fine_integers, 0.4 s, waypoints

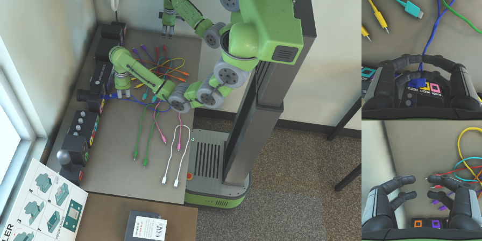R 369 -406 72, 0 0 -100, 0 100 0, 21, tips 18 -18 131, 18 18 131, -18 18 131, -18 -18 131. L 517 32 56, 0 1 -100, -30 95 1, 0, tips 19 7 131, 18 -6 131, -18 -8 130, -18 8 130. Base. Camera 230 1005 1337, 0 -57 -82, -99 -12 8
36869,-40579,7234,2,31403,11,2082,1842,-1842,13057,1842,1839,13069,-1842,1840,13069,-1842,-1839,13071,51748,3159,5615,-4804,31012,107,0,1857,661,13069,1842,-593,13085,-1842,-782,13009,-1842,765,13018,0,0,0

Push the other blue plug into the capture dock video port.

36886,-40601,7212,1,31392,11,2058,1842,-1835,13057,1842,1803,13017,-1842,1803,13017,-1842,-1804,13019,52164,-2744,3204,-199,31321,24,0,1853,202,12797,1842,196,12611,-1842,-186,12733,-1842,105,12678,5,1,0
